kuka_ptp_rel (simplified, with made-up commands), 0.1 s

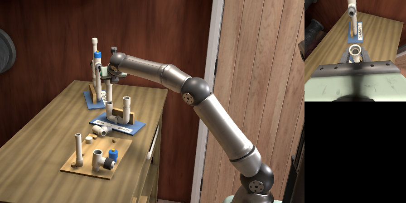R joints 9 36 -26 58 -18 46 45, 684 -389 223, 38 -69 -62, -88 -48 0, 33. Torso joints 350. Base. Camera 296 1071 783, 11 -91 -40, -99 -14 4

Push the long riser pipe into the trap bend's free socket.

PTP_REL {A1 -0.11, A2 0.00, A3 -0.10, A4 0.42, A5 -0.20, A6 -0.52, A7 0.08}
GRIP(23.1)
